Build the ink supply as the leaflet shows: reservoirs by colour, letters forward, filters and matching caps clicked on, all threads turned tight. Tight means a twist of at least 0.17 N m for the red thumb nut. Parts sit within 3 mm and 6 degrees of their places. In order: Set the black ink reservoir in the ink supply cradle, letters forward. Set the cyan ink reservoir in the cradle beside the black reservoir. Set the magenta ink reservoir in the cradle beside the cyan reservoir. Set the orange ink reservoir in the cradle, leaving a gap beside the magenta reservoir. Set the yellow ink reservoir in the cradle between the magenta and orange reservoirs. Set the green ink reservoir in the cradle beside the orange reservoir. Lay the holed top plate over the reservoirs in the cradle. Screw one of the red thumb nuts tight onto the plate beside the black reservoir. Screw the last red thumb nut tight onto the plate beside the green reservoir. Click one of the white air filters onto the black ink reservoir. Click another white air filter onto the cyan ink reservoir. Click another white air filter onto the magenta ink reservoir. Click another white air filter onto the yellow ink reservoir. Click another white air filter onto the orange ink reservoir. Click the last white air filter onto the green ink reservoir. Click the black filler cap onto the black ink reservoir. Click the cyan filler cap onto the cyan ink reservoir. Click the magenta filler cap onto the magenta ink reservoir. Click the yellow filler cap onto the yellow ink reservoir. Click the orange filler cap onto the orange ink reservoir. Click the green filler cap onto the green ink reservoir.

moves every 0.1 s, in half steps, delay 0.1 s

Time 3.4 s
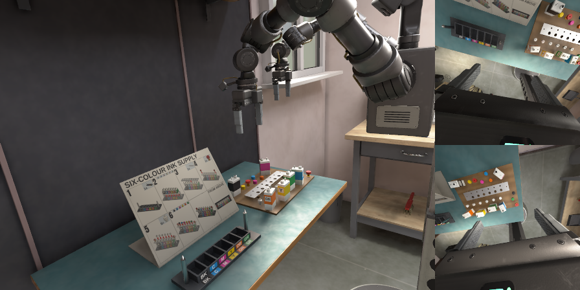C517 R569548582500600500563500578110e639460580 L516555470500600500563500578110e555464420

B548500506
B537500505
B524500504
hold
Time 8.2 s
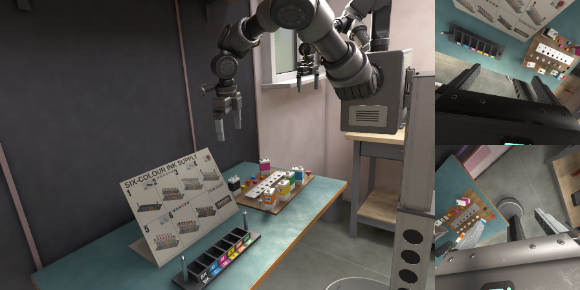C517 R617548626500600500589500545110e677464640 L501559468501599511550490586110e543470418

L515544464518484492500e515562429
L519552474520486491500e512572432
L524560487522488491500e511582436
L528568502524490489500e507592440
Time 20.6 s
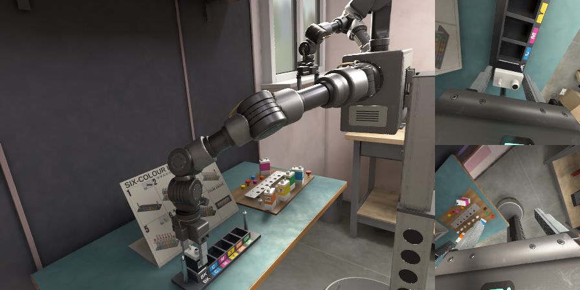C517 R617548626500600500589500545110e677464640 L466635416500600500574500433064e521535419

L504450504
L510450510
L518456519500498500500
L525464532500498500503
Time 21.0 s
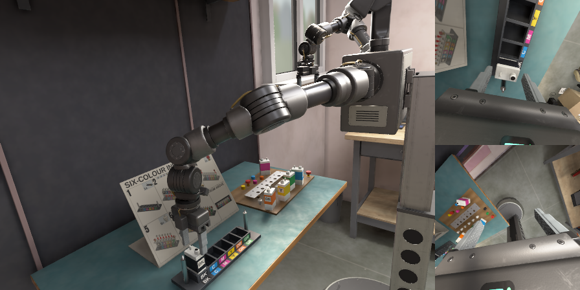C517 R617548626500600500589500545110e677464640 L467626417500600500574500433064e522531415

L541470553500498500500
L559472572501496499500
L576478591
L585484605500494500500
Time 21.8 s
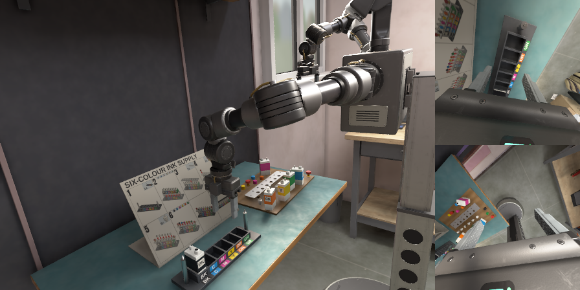C517 R617548626500600500589500545110e677464640 L491619446499600500578501437067e529527405

L592502612501492499500e463496545
L594502613501492499500
L592502612501492499500
L592502615500494497500
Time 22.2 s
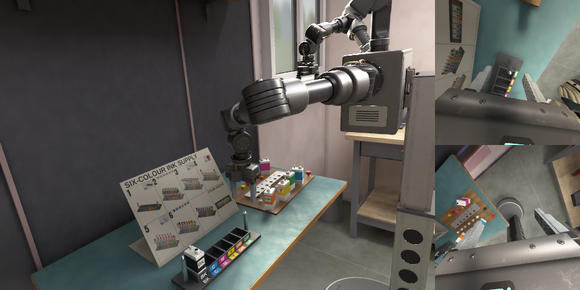C517 R617548626500600500589500545110e677464640 L510619470499600500581501441067e523526414

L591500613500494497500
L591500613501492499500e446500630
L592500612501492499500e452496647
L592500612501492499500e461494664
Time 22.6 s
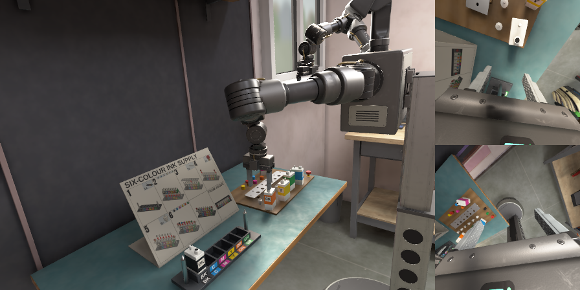C517 R617548626500600500589500545110e677464640 L528619492499600500584501445067e512527435

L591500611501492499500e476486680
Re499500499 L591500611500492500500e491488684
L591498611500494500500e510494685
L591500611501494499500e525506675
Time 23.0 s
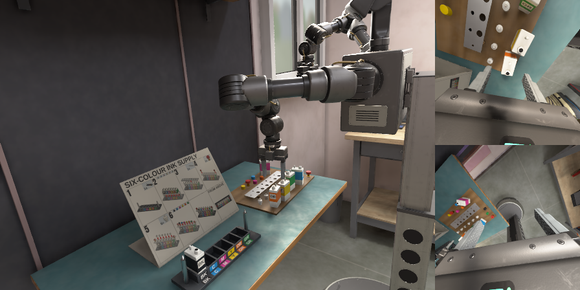C517 R617548626500600500589500545110e677464640 L546619513499600500586501449067e507524469

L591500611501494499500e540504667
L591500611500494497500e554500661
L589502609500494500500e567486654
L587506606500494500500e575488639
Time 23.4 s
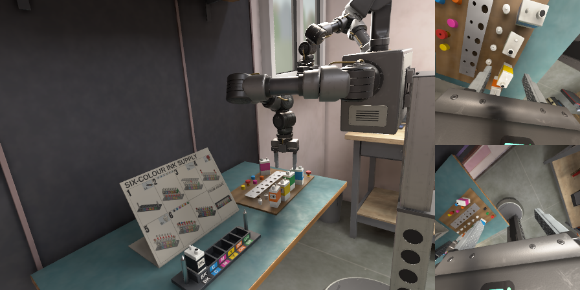C517 R617548626500600500589500545110e677464640 L563619534500600500588500453067e515525503

L579512597e574500617
Re500500500 L566512582501496499500e560510585
L547520555
L526520533
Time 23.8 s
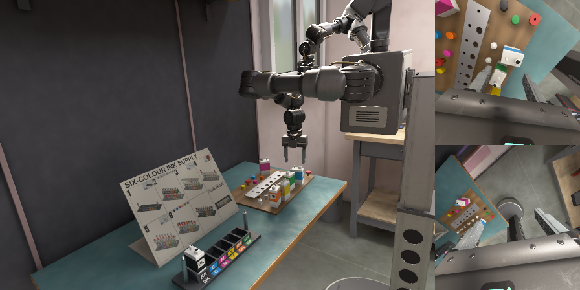C517 R617548627500600500589500545110e677464639 L578621552500600500590500456067e529524526

L512516514
hold
hold
L500500500
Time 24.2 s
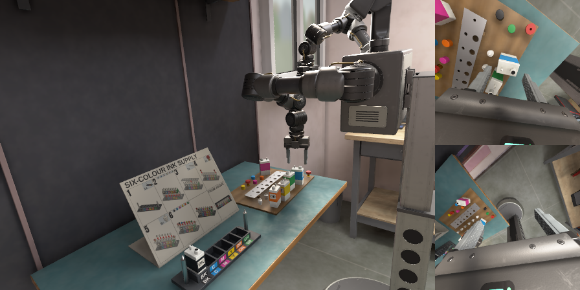C517 R617548626500600500589500545110e677464640 L581624555500600500590500456067e532527530

hold
L500508500
L499524499500502500500
L500542497
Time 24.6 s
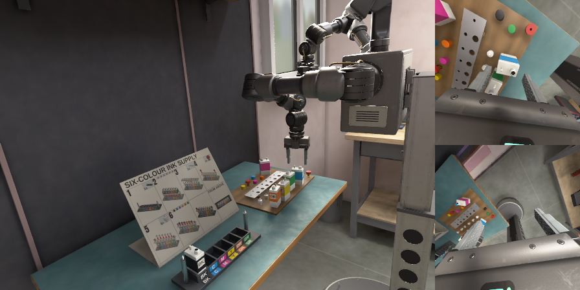C517 R617548626500600500589500545110e677464640 L581625555500600500590500456067e532527530

L501552499
L500552500
L500542500
L500528500500500500497
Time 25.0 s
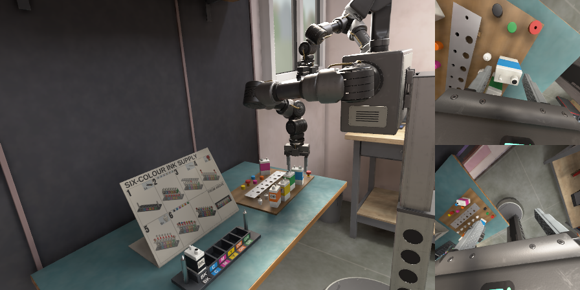C517 R617548626500600500589500545110e677464640 L581634555500600500589500455067e533535530

hold
L501504499500500500479
hold
hold
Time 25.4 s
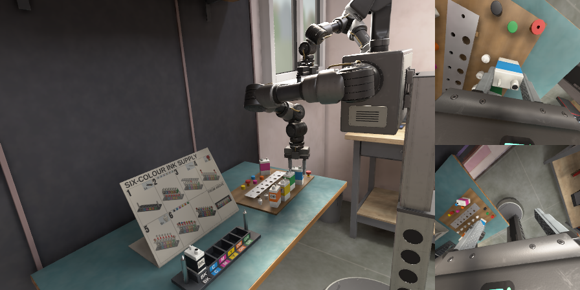C517 R617548626500600500589500545110e677464640 L581637555500600500589500455051e533538530

L500500500
L500488500
L500464500500502500490
L500432500e494436503
L500404500
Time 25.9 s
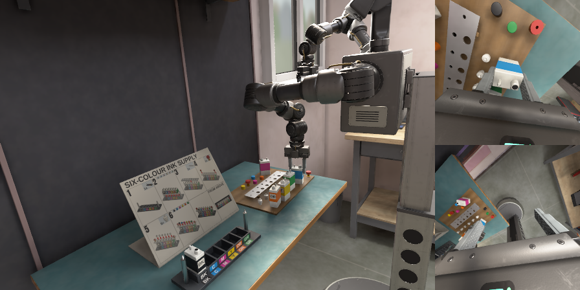C517 R617548626500600500589500545110e677464640 L581634555500600500589500455051e533536530

L499386499500502500500
L496380493500504500500
L482396478
L463422454499504501500
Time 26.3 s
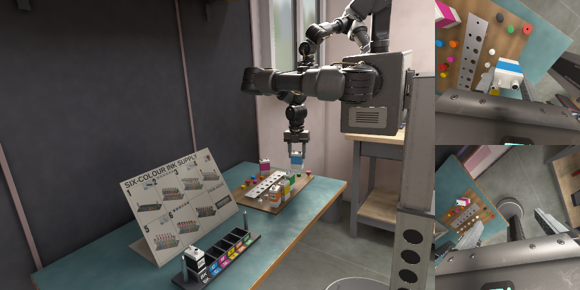C517 R617548626500600500589500545110e677464639 L580614554500600501588500453051e532519529

L441452428
L424478406499504499500e435476394
L412494392499504499500e428490372
L408500385500506500500e432498356
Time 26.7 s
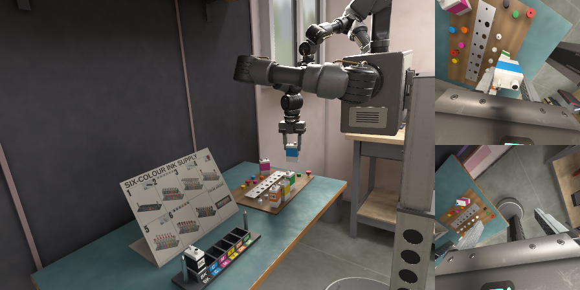C517 R617548627500600500589500545110e677464639 L571603542500600500587500451051e523509515

L409502384500506500500e442504340
L409500387500506500500e460486336
L409500387499506501500e474484330
L410498388499506501500e489492328
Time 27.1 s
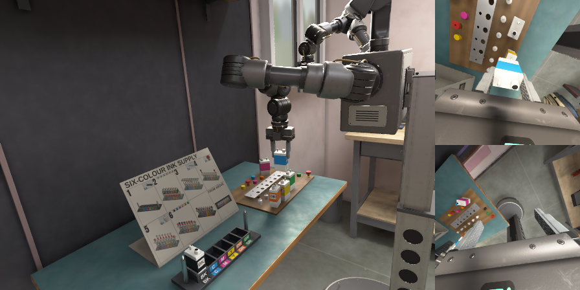C517 R617548626500600500589500545110e677464640 L552603521500600500585500448051e511508485

L409500387499506501500e500510316
L409500387500506500500e519518317
L409500387500506500500e533522325
L409500384499506501500e545526339
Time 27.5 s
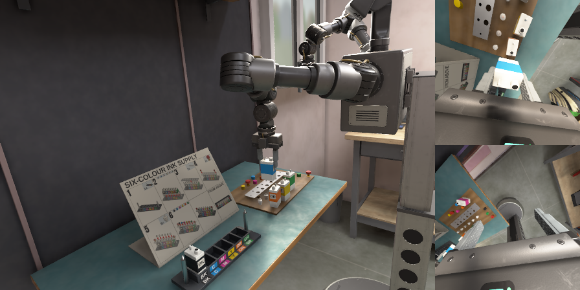C517 R617548626500600500589500545110e677464640 L537603502500600500583500445051e510509450

L409500387499506501500e552530354
L408498388499506501500e556530377
L408498388499506501500
L408498388499506501500
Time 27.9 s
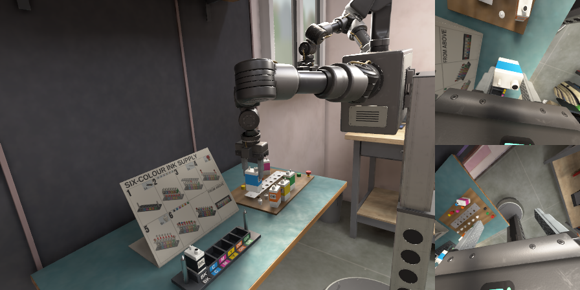C517 R617548626500600500589500545110e677464640 L517603477501600501581500441051e520515420

L406500387499506501500
L405500385499506501500
L405498385499506501500
L406498387
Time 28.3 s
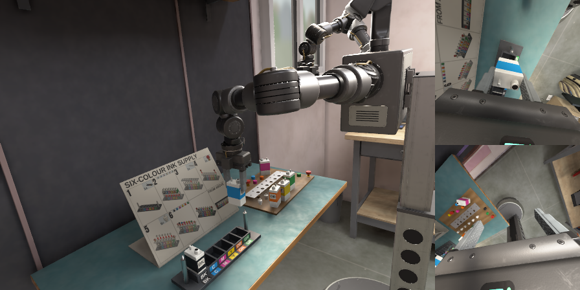C517 R617548626500600500589500545110e677464640 L499603456501600501578500438051e529521406

L408498391497504503500
L411502394497504503500
L421512409497506503500
L440528432
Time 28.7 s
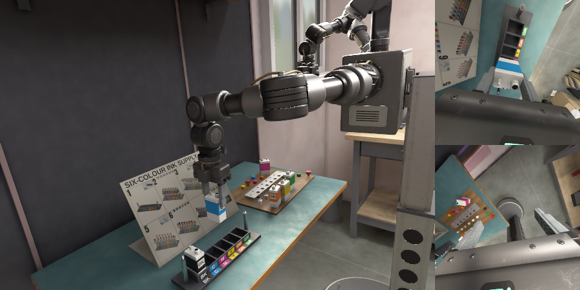C517 R617548626500600500589500545110e677464640 L482604434501600501576500435051e531523403

L461546457
L478558479499502501500
L488568492
L494574500
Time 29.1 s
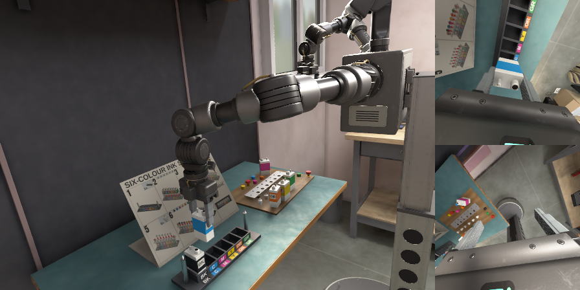C517 R617548626500600500589500545110e677464640 L474612424501600500575500434051e528524407

L499572501501502501500
L500560503
L499540501
L499518501
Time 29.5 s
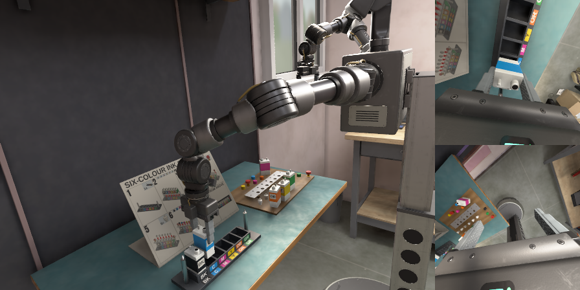C517 R617548626500600500589500545110e677464640 L473624424500600500574500433051e526527410

hold
L501498501
hold
hold
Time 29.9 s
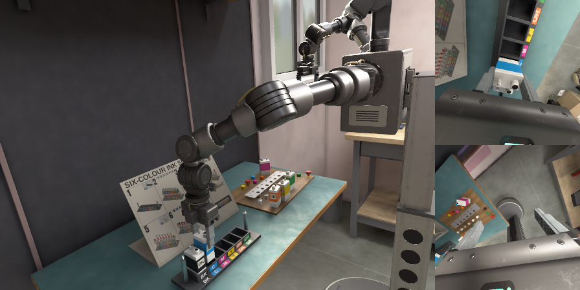C517 R617548626500600500589500545110e677464640 L473628424500600500574500433051e525528411

hold
L500510500
L500520500
L500528500
L501528501
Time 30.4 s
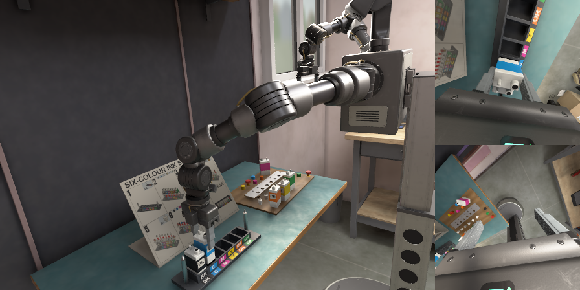C517 R617548626500600500589500545110e677464640 L473630424500600501574500433051e525529411

L501528501
L501524499
L501514499
hold
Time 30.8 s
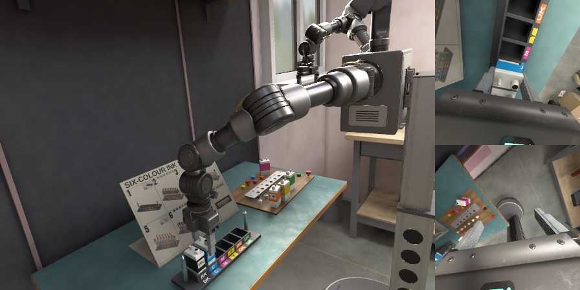C517 R617548626500600500589500545110e677464640 L473635424500600500574500433051e524531413

hold
hold
L500500500
L500500500500500500513
hold
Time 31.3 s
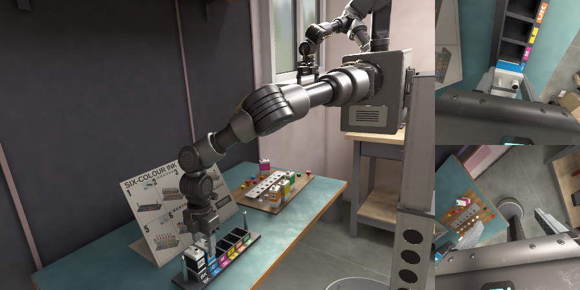C517 R617548626500600500589500545110e677464640 L473636424500600501574500433051e524531413

hold
hold
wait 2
L500496500
L500480500
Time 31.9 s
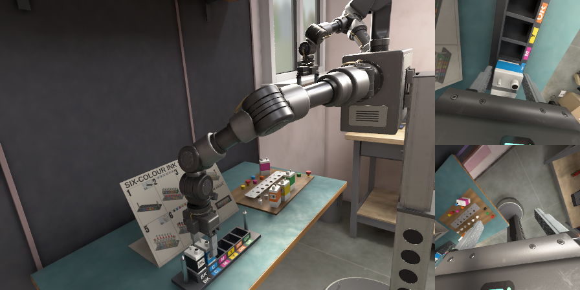C517 R617548626500600500589500545110e677464640 L473636424500600501574500433064e524531413

L501462501
L503450506500504500500
L505450510499510499500
L508458521499516499500
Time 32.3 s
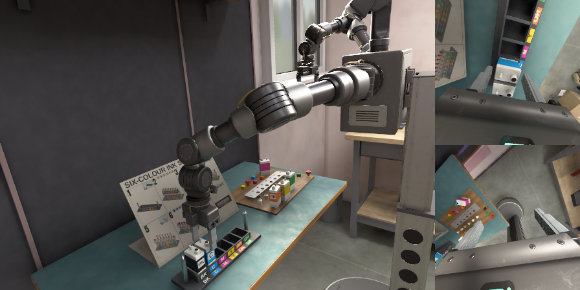C517 R617548626500600500589500545110e677464640 L473630424500600501574500433064e525529411

L515466534500518500500
L523470555500526500500
L532474571500534500503
L541478596500548500500
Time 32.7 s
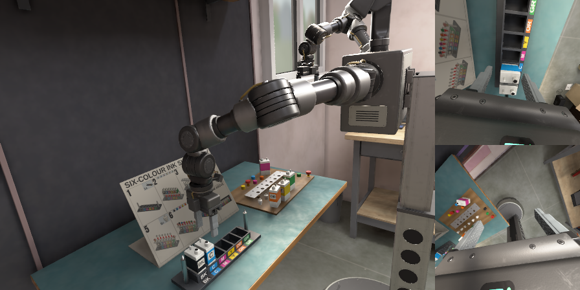C517 R617548626500600500589500545110e677464640 L477622432500600500563500422064e527527409

L549484615500560500504
L555490626500570500500
L555496629500576500500
L555498629501580499500
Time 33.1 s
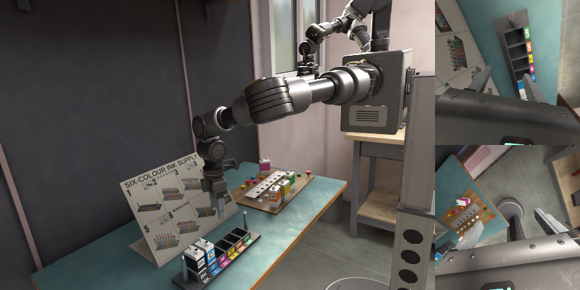C517 R617548626500600500589500545110e677464640 L486619454499600500526500403068e524525412

L556500630500582497500
L556500630501584499500
L556500630500584500500e456486596
L556500630500586500500
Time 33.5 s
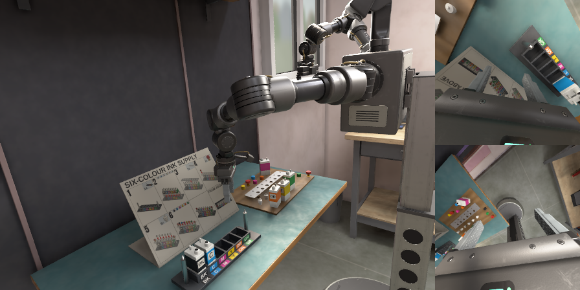C517 R617548626500600500589500545110e677464640 L497619479500600500471500404068e517524425

L555498631500586500500
L556500630501582499500
L555498629501578499500
L556500630501576499500e484492633
